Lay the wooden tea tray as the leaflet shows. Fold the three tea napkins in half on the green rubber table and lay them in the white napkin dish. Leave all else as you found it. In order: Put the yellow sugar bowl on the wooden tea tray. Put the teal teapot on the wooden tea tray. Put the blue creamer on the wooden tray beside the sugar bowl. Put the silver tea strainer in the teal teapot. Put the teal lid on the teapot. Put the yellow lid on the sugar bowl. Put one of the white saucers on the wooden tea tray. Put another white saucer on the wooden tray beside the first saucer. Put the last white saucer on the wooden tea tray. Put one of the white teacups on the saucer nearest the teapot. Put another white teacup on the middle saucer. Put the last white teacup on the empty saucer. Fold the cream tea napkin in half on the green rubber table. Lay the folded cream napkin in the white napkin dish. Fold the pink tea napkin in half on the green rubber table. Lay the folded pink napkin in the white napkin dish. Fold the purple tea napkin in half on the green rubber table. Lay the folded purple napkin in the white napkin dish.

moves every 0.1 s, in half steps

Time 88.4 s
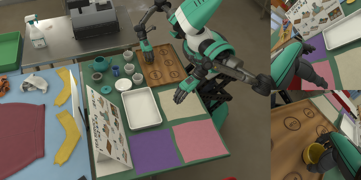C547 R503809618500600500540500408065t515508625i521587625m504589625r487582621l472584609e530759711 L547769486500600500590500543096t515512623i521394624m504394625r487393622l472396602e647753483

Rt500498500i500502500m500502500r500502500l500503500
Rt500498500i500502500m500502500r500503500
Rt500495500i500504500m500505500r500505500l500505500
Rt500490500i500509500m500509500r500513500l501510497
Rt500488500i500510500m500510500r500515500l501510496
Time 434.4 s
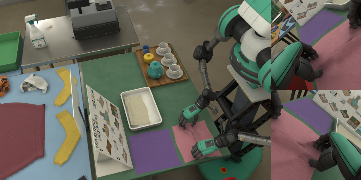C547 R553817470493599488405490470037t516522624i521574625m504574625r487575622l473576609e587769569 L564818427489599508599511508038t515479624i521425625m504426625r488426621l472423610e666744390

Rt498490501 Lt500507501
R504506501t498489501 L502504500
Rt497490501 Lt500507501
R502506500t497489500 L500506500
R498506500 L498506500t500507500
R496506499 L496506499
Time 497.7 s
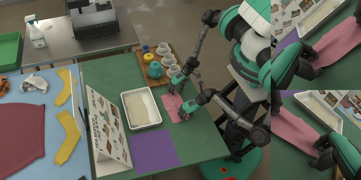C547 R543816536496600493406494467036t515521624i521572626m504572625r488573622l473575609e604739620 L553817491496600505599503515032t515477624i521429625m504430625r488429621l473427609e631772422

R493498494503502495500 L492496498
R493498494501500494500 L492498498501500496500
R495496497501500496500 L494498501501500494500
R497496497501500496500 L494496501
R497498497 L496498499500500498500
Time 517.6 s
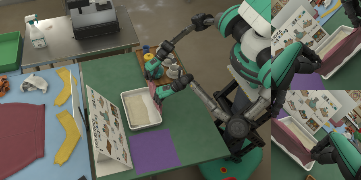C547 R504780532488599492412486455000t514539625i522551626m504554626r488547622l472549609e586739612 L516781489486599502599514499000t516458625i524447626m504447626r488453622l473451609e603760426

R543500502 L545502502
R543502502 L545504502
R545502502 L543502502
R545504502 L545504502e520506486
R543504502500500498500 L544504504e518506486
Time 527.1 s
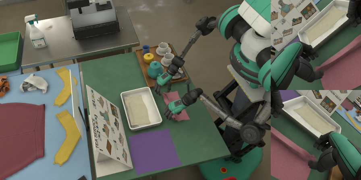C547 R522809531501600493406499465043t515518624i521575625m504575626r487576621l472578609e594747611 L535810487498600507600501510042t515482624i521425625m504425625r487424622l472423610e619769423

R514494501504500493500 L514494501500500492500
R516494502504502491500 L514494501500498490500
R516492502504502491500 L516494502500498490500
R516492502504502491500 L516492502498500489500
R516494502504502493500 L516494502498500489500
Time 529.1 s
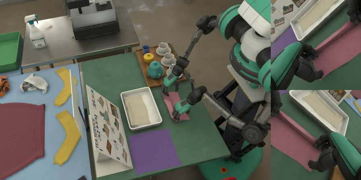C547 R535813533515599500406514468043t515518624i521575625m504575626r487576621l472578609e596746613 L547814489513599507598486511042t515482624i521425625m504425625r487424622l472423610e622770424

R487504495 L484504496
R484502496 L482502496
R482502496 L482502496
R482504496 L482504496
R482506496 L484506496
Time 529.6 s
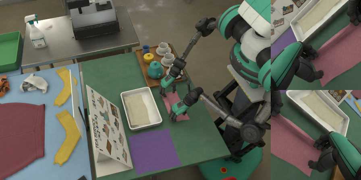C547 R531814532515599499406514468043t515518624i521575625m504575626r487576621l472578609e594748610 L543815488513599507598486511042t515482624i521425625m504425625r487424622l472423610e620770425

R484506496 L484506496
R484508496 L484508496
R488506497 L488506497
R492504498 L493504496
R496502499 L496502499
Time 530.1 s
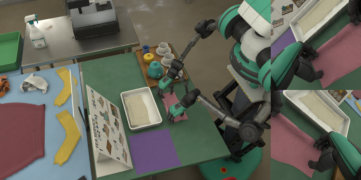C547 R527815531515599500406514468042t515518624i521575625m504575626r487576621l472578609e593750608 L539817487513599507598486511042t515482624i521425625m504425625r487424622l472423610e618769426

hold
L500500500
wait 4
R500502500i500501500 L500502500
hold
R500502500m500501500 L502502500
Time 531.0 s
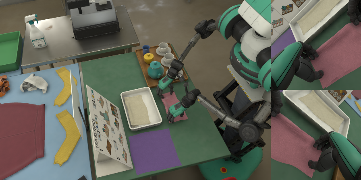C547 R527816531514599499406514468042t515518624i521575625m504575625r487576621l472578609e593750608 L539817488513599507598486511042t515482624i521425625m504425625r487424622l472423610e618769426

L502502500
L500502500
R502502500m500502500 L500504500
hold
R500502500 L500502500
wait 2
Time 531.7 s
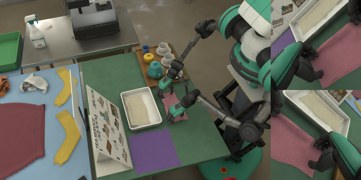C547 R527816531514599499406513468043t515518624i521575625m504575625r487576621l472578609e593750608 L539817488513599507598487511042t515482624i521425625m504425625r487424622l472423610e618770426

Lm500499501
hold
R500498500 L500498500
R500494500m500501501 L500492500m500498501
R498490500 L500486500
R498486500 L500482500
R500484500m500499500 L504482501m500501499
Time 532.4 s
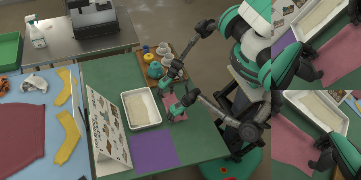C547 R527814531515599500406514468043t515518624i521576625m504576626r487576621l472578609e592750608 L539815488513599507598486511043t515482624i521425625m504424626r487424622l472423610e618769426

R502484498 L506484501
R506490499 L512492503
R510494502 L516496504
R514496503 L518500504
R514498503 L519500506
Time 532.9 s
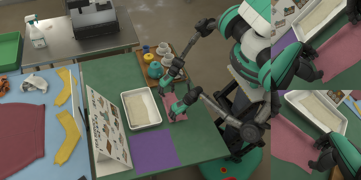C547 R529811531514599499406513468043t515518624i521576625m504576626r487576621l472578609e593748609 L542813488513599507598486511042t515482624i521425625m504425625r487424622l472423610e620770425

R516502502 L519500506
R516502502 L519500504
R514500503 L519500504
R512502503 L518502504
R510506500 L514504503
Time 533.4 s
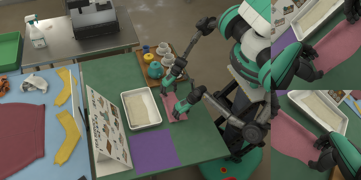C547 R533812532514599500406513468043t515518624i521576625m504576626r487576621l472578609e595747611 L548813490513599507598486511042t515482624i521425625m504425625r487424622l472423610e622771425

R508508500 L512508503
R504512501 L508514502
R502514500 L502518500
R500512500 L500514500
R500508500 L500510500
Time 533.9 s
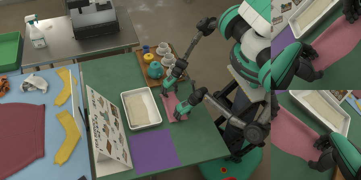C547 R534815532515599499406514468043t515518624i521576625m504576626r487576621l472578609e596748611 L549816490513599507598486511042t515482624i521425625m504425625r487424622l472423610e624771425

R500504500
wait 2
L500500500
R500500500
R500502500 L500502500
Lm500499501
R502502500
hold
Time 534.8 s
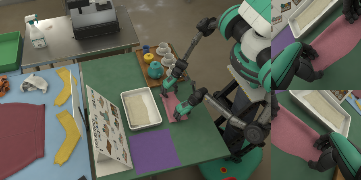C547 R534816532514599499406513468043t515518624i521576625m504575625r487576621l472578609e596748611 L549817490513599507598486511042t515482624i521425625m504425625r487424622l472423610e624771425

L502502500
R506502501 L504502501
R512502503 L508502502
R514502503 L510502502
R514500503 L510502502m500499500
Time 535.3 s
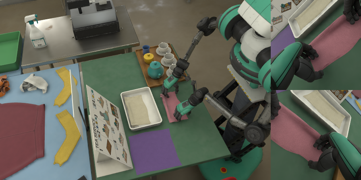C547 R535816532514599499406513468043t515518624i521576625m504576625r487576621l472578609e597748612 L550817490512599507599487511042t515482624i521425625m504424626r487424622l472423610e625772425

R516500504 L510502502
R514500503 L511502505
R514500503 L511500505m500501500
R514500503 L510500502
R514500503 L508502502m500502500
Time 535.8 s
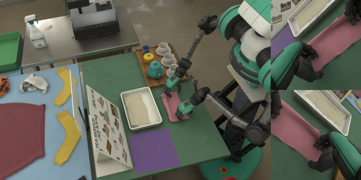C547 R539816533514599500406513468043t515518624i521576625m504576625r487576621l472578609e598746613 L552817491513599507598486511043t515482624i521425625m504423625r487424622l472423610e626772425

R514500503 L508500502
R514500503 L510500502
R514500503 L510500502
R514500503 L509500504
R514500503 L509502504
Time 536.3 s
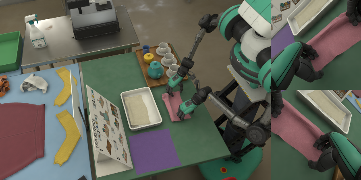C547 R543816534514599500406513468043t515518624i521576625m504576625r487576621l472578609e600745615 L555817492513599507598486511042t515482624i521425625m504425625r487424622l472423610e628772425

R514500503 L508502502
R514500503 L508502502
R514500503 L510502502m500500501
R514500503 L510500502
R514500503 L508502502
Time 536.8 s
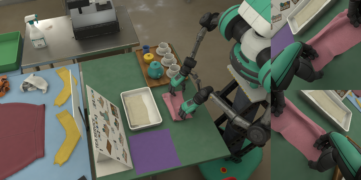C547 R546816535514599499406513468043t515518624i521576625m504575625r487576621l472578609e601743617 L557817492513599507598487511042t515482624i521425625m504424626r487424622l472423610e629772424

R514500503 L508502502
R514502503 L510502502
R514502503 L510500502
R516504504 L510500502
R514502503 L510502502m501501500
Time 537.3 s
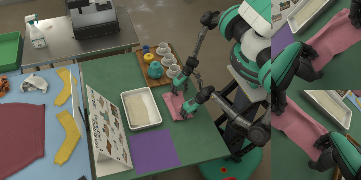C547 R550816536514599499406513468044t515518624i521576625m504577625r487576621l472578609e603741618 L559817493513599507598487511042t515482624i521425625m504424626r487424622l472423610e630773424

R510502502
Rm500497500 Lm500501499
hold
hold
hold
R502496500 L500492500
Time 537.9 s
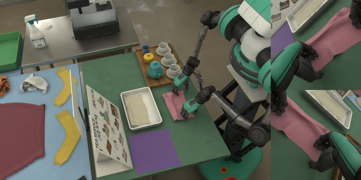C547 R551816536514599500406513468043t515518624i521576625m504576625r487576621l472578609e603741618 L560817493513599507598486511042t515482624i521425625m504425625r487424622l472423610e630773424

R500490500m500498500 L498486500m500499500
R494482499 L494482499
R488480497m500501500 L490480498
R480482497 L482482496
R474486496 L477486495
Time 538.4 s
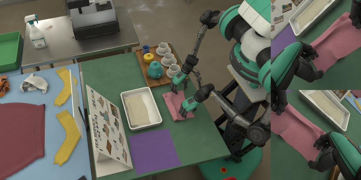C547 R548812536514599500406513468043t515518624i521576625m504575625r487576621l472578609e602740619 L557813493513599507598486511042t515482624i521425625m504425625r487424622l472423610e629772425

R473490494 L473490494
R471492493 L473490494
R471494493498500502500 L475492494500500502500
R473494494497500503500 L475496494501498504500
R472498496497502505500 L475498494503498507500
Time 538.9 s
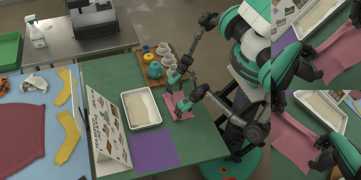C547 R540810534513599498406512468043t515518624i521576625m504575625r487576621l472578609e599742616 L550811491511599507599488512042t515482624i521425625m504425625r487424622l472423610e625772426

R472500496494504507500 L473498494502498509500
R472502496494504507500 L473500492502498511500
R472502496494504507500 L475502492502498511500
R473500494494504507500 L475502492502498511500
R473502494494504507500 L475502492502498511500
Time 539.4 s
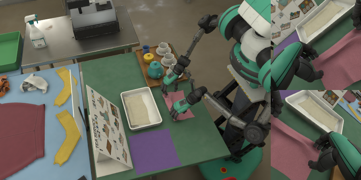C547 R532811532507599492405504471043t515518624i521576625m504575625r487576621l472578609e599745614 L542811489502600509599497513042t515482624i521425625m504425625r487424622l472423610e624771425

R476506497494504507500 L479506493502498509500
R482512498 L484512496503498507500
R490520498 L492520498
R496524499500500502500 L498524500e500500498
R500522500 L500522500e498500498
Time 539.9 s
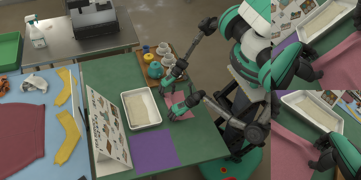C547 R529815532504599490404501472043t515518624i521576625m504575625r487576621l472578609e599748612 L539815488498599510599501514042t515482624i521425625m504425625r487424622l472423610e624771425

R502516500 L500516500
R500508500
hold
L500500500
hold
Rm500501501
R502504500m500502501 L500502500
L500504500
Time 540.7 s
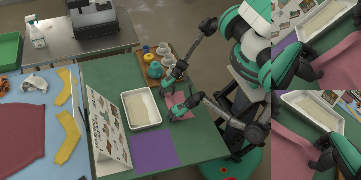C547 R529817532503599490404500472042t515518624i521576625m504574625r487576621l472578609e599749611 L539818488498599510599501514042t515482624i521425625m504425625r487424622l472423610e624772425

L500504500
L500504502
Rm500503501 L500504502
L500506500
R502506500
L500504500
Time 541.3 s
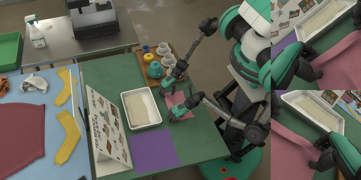C547 R529817532503599490404500472043t515518624i521576625m504575625r487576621l472578609e599749611 L539818489498599510599500514042t514482624i521425625m504425625r487424622l472423610e624772425

hold
hold
R502504500
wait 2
R498500500500500500500t500497500i500503500m500506501r500503500l500503500 Lt502500500
Rt500495500i500505500m500510501r500506500l500506500
R496496499500502500500t500495500i500505500m500511501
R494492501500502502500m500509501 Lt502500501
R492492500m500506500
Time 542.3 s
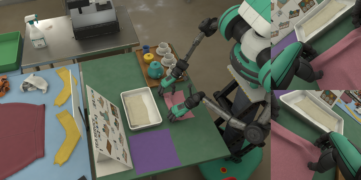C547 R528816531502599490404499473055t515513624i521581625m504586626r487582621l472584609e599750611 L539818488498599510599500514042t515482624i521425625m504425625r487424622l472423610e624772425

R494494499m500498499
R498496500m500495499
Lt502499500
Rm500497500
hold
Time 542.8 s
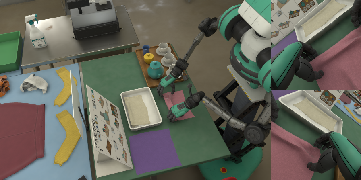C547 R527815531502599490404499473054t515513624i521581625m504582625r487582621l472584609e599749611 L539818488498599510599500514042t515482625i521425625m504425625r487424622l472423610e624772425

hold
R498504500
R498506500
R500506500
R500506500 Lt503499500
hold
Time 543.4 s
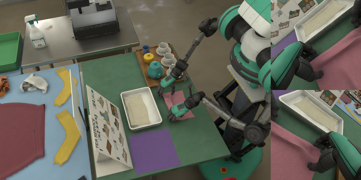C547 R527816531502599490404499473054t515513624i521581625m504582625r487582621l472584609e599750611 L539818488498599510599500514042t515482625i521425625m504425625r487424622l472423610e624772425

hold
hold
R500502500
R500504500
R500504500
R500504500 L500502500
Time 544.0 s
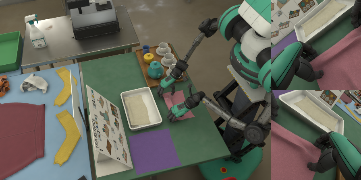C547 R527817531502599490404499473054t515513624i521581625m504582625r487582621l472584609e599750611 L539818488498599510599500514042t515482625i521425625m504425625r487424622l472423610e624772425

R500506500
R500506500 L500504500
R500506500498500500500 Lt501500499
R500504500
R500504500500500500500
Lt500501500
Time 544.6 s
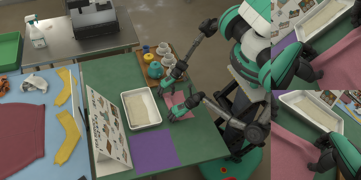C547 R527817531501599489404498473054t515512624i521581625m504581625r487582621l472584609e599750611 L539818488498599510599501514042t516482624i521425625m504425625r487424622l472423610e625772425

hold
Rm500501501
Lt500500501
Lt499500501
Rt500502500m500502501
L500504500
hold
R502504500500500502500
hold
Rm500502500
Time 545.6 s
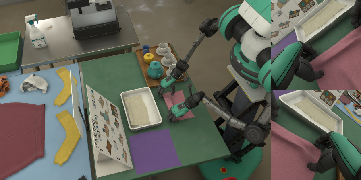C547 R527817531500599489404497473054t515513624i521581625m504581626r487582621l472584609e600750611 L539818489498599510599501514041t515481624i521425625m504425625r487424622l472423610e624772425

Lt499501500
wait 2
R498504500t500505500i500495500m500495500r500495500l500495500 L498504500t500496500i500505500m500504500r500505500l501504500
R496504499500500502500 L496504499500500502500
R492504500i500495500m500495500r500495500 L495504497t500495500i500505500r500505500
R492504500i500495500m500495500r500495500l500495500 L493504496t500495500i500505500m500504500r500505500l500504500
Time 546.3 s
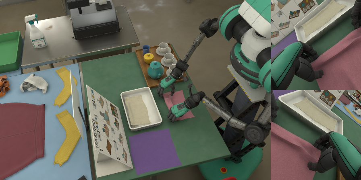C547 R527817531500599489404497473048t515514624i521576625m504577626r487577621l472579609e600751611 L539818489497599511599501514036t515480625i521430625m504428625r487430622l473426610e624772425

R490504498t500505500i500495500m500495500r500495500l500495500 L490504498t500495500i500505500m500504501r500505500
R490504498i500495500m500495500r500495500 L490504498t500495500i500505500r500505500l500504500
R492504500t500505500i500495500m500494500r500495500l500495500 L491504496500500502500t500494500i500505500m500504500r500505500l500505500
R492504500t500506500i500495500m500494500r500495500l500495500 L491504496t500493500i500505500m500506500r500505500l500505500
R492504500i500495500m500494500r500495500l500495500 L491504496t500493500i500505500r500505500l500505500
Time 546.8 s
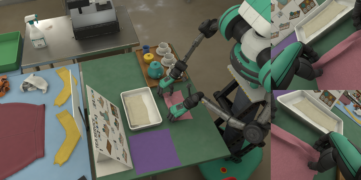C547 R525817531500599489404497473039t515515625i521569625m504570626r487570622l472572609e599751610 L537818488497599511599502514026t515477625i521437625m504434625r487437622l473433610e623771426

R490504500t500506500i500495500m500494500r500495500l500495500 L491504496t500492499i500505500m500505500r500505500l500506500
R490504500500500502500t500507500i500495500m500494500r500495500l500495500 L491504496t500492499i500505500m500506500r500505500l500506500
R492504498t500507500i500495500m500494500r500495500l500495500 L490504498t500492499i500505500m500506500r500505500l500506500
R492504498t499508500i500494500m500494500r500495500l500494500 L492504498500500502500i500505500m500505500r500505500l500506500
R492504498t499509500i500494500m500494500r500495500l500494500 L492504498t500495500i500506500m500506500r500505500l500506500
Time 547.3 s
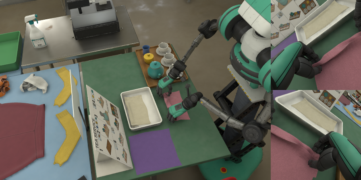C547 R523817530499599489404496473025t515520625i521560626m504560626r487561622l472563609e598752609 L535818488496599511599502514009t515469624i521445626m504443626r487445622l472442610e622771426

R492504500500502502500t499509500i500494500m500494500r500495500l500494500 L492504498t500495500i500506500m500506500r500505500l500506499
R490504500t500510499i500494500m500494500r500495500l501494500 L492504498t500494500i500506499m500506500r500505500l500506499
R490504500500500502500t500510499i500494500m500494500r500495500l501494500 L495504497t500494500i500506499m500506500r500505500l500506500
R492504500t500510499i500494499m500494499r500495500l500494500 Lt500493500m500506500r500505500
R494504501i500493499m500494499r500495500l500494500 Lt500492499m500505499
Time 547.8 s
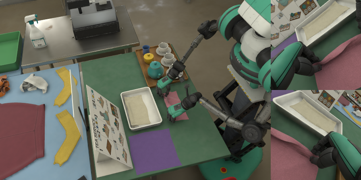C547 R521817530498599489404495473007t515530625i521552626m504551626r487554622l472554609e598752608 L533818488496599511599503514000t515466626i522451625m504450627r487452622l472451610e622771426

R494504499t500507500i500494499m500494500r500495500l500494500 Lt500490497i499504498
Rt500508498i500497499m500498499r500494500 Lt501482494i498508497m500506497
Rt501516495i499493497m500496498 Lt502475491i498512495m501508496
R498504502t502523492i499490496m501494497 L500506500498500500500t502474491
Rt502524492i499490496m501493497
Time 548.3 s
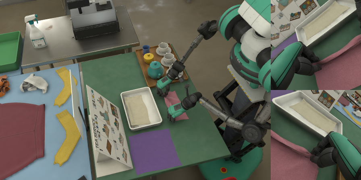C547 R521817530498599489404495473000t515533625i521547624m504549625r487547622l472549609e597753608 L534818488496599510599503514000t515464626i521451625m504451626r487453622l472451610e622771426

hold
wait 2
R500496500 L500498500
R500488500t502522492 L500490500t502476491
R500478502 L498480500
R500470502 L498472498
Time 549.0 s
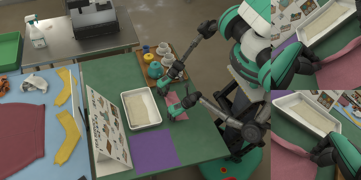C547 R521815530498599489404495473000t515534625i522547625m504549626r487547622l472549609e597752609 L533817488496599510599502514000t516464626i522450626m505452626r487453622l472451610e621771426

R502468500i497491496 L498468498t501482494i498510496m500505497
R502468500 L498468500t500487496i499508497m500504498
R500468500500496500500t502522493 L498466502500502502500
R498470502502494500500 L498468500498504502500
R498470500502494502500i500490496 L498468500496506501500
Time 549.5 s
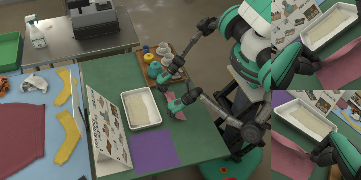C547 R521806530498599489404495471000t514534625i519548625m504548626r487547622l472549609e596748611 L533807488495599509599504513000t515463625i522450626m504451626r487453622l472451610e620770425

R500468500502494502500 L500468500496506501500
R500468500 L500468500498506502500
R500468502502496500500 L500470500498504502500
R498468502502494500500 L500468500496504501500
R498468502502494502500 L500468502496506501500
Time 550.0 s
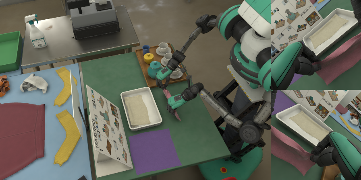C547 R521797531497600491406494466000t514534625i520548625m504549626r487547622l472549609e594744613 L533799488494600506600505508000t515463625i523450626m504451626r487453622l472451610e617769424

R498470502502494502500 L498468502498506502500e485490493
R498470502502494500500 L498470502498506502500e485490493
R494470501502494500500 L496472499496504501500e486492497
R491470502502496502500 L494470501498504502500e485492501
R489472502 L491470502
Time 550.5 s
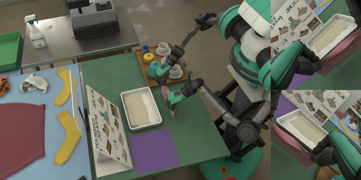C547 R519789531496600492408493462000t515534625i520548625m504549626r487547622l472549609e592740615 L532790488493600504600507503000t515463625i523450626m504451626r487453622l472451610e614766423

R487472501 L487472501
R485472503 L485472501
R485474503 L485474501
R485478501 L485478501
R490486500 L490486500
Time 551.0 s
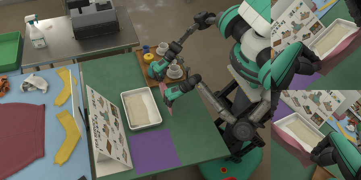C547 R516782531496600492408493462000t515534625i520548625m504549626r487547622l472549609e590739614 L528783488493600504600507502000t515463625i523450626m504451626r487453622l472451610e609765425

R496492501 L496492499
hold
hold
hold
hold
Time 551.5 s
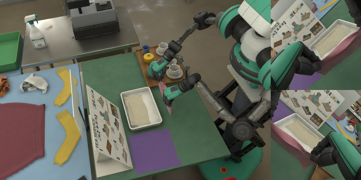C547 R515781531495600492408493462000t515534625i520548625m504549626r487547622l472549609e590739614 L527782488493600504600507502000t515463625i523450626m504451626r487453622l472451610e608764426

hold
hold
hold
hold
hold
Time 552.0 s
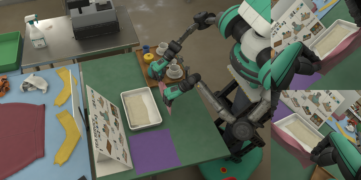C547 R515781531495600492408493462000t515534625i520548625m504549626r487547622l472549609e590739614 L527782488493600504600507502000t515463625i523450626m504451626r487453622l472451610e608764426

hold
hold
hold
hold
hold
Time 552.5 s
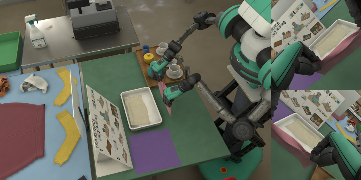C547 R515781532495600492408493462000t515534625i520548625m504549626r487547622l472549609e590739614 L527782488493600504600507502000t515463625i523450626m504451626r487453622l472451610e608764425

hold
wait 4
R494496501 L494496501
R485494501 L487494501
R479492501 L479492501498500500500
R473492502 L475490502
